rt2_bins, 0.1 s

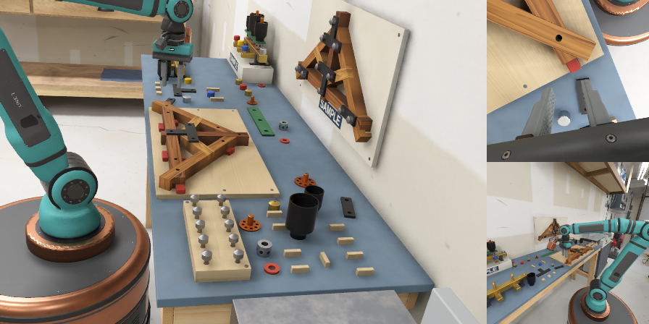R 375 46 92, 0 -1 -100, -88 47 -1, 34. Base. Camera -62 -1352 560, 41 80 -44, 91 -40 10

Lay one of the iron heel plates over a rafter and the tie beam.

0 130 140 119 127 127 126 175 128 128 128
